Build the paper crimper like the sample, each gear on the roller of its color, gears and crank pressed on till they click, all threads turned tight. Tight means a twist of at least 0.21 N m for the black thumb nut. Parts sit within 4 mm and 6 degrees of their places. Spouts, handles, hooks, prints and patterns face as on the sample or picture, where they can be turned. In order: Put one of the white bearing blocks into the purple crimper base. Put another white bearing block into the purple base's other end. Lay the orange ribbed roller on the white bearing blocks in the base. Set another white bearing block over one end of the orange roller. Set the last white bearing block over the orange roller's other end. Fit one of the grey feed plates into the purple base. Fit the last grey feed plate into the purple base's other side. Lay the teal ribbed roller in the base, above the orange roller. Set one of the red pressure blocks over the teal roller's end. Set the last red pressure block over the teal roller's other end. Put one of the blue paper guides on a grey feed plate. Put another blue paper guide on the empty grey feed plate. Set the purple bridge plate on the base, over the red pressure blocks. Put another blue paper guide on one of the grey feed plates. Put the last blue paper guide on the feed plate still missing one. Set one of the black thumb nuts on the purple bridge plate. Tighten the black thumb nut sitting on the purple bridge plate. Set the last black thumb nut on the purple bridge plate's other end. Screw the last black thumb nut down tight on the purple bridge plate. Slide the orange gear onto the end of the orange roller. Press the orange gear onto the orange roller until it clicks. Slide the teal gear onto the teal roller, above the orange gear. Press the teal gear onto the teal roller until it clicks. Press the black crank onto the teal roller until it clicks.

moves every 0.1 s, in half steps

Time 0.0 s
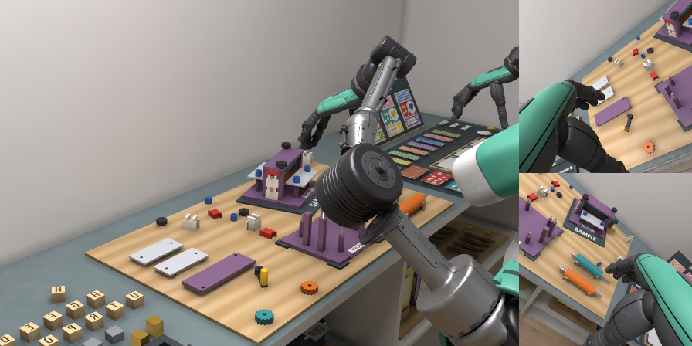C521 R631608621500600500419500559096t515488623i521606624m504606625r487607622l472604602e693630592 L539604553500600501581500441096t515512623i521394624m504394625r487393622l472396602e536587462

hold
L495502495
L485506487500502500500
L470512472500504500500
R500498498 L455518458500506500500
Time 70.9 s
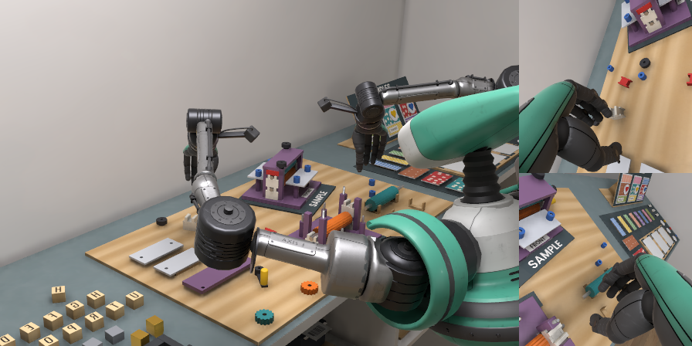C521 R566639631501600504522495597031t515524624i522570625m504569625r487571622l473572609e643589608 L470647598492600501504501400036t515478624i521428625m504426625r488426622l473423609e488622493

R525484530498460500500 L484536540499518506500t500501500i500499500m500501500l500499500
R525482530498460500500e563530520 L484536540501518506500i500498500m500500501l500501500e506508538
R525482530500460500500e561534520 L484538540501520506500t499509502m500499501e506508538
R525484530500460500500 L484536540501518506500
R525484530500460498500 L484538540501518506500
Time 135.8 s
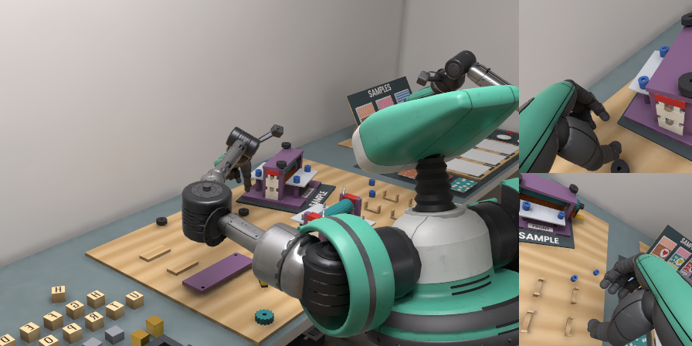C521 R602627654500600499445501584045t515517624i521577626m504577626r487576622l473579609e675615586 L489663650519594529554515417018t515477624i515430625m506457574r490459566l479461560e478630531

L432516526504468479500e518510519
L432520524504466479500e521514522
L434518526504468479500e526512527
L437514523502472481500
L451512518501476485500
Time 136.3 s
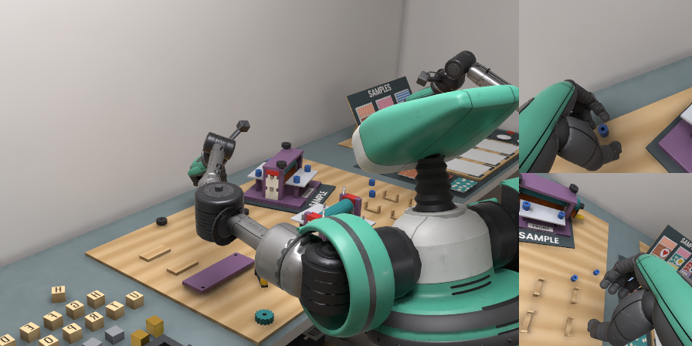C521 R602627654500600499445501584045t515517624i521577626m504577626r487576622l473579609e675615586 L472668657528588538576504435018t515477624i515430625m506457574r490459566l479461560e484633537

L466508513502482489500
L479504508503488495500
hold
L496500501500498500500
hold
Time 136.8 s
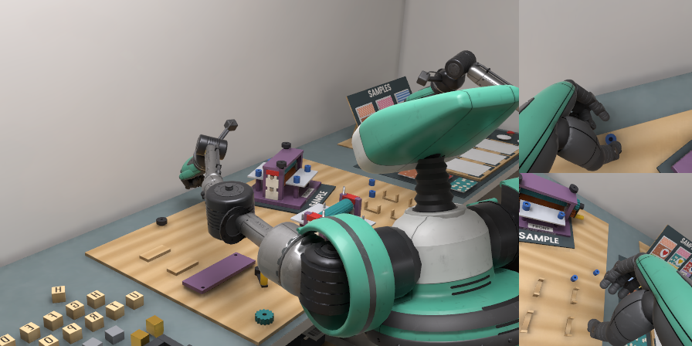C521 R602627654500600499445501584045t515517624i521577626m504577626r487576622l473579609e675615586 L467669659529586541582500442018t515477624i515430625m506457574r490459566l479461560e488633540

hold
L502498500
hold
hold
L500508498
L500518498500502500500
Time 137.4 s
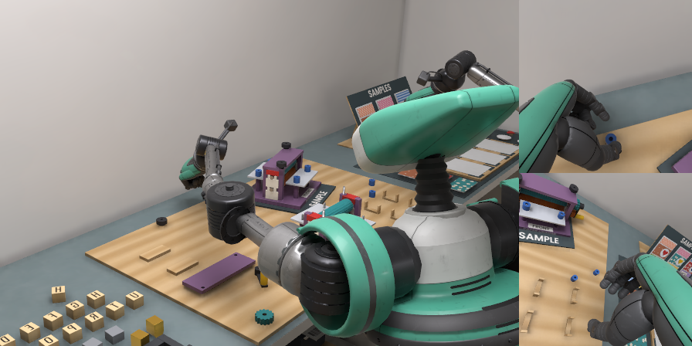C521 R602627654500600499445501584045t515517624i521577626m504577626r487576622l473579609e675615586 L467670659529587541582500442018t515477624i515430625m506457574r490459566l479461560e488634540

L500532500
L500538500t500499500i500503500
L502538500t500496500i500505500
L500528500i500505500
L500516500t500496500i500506500
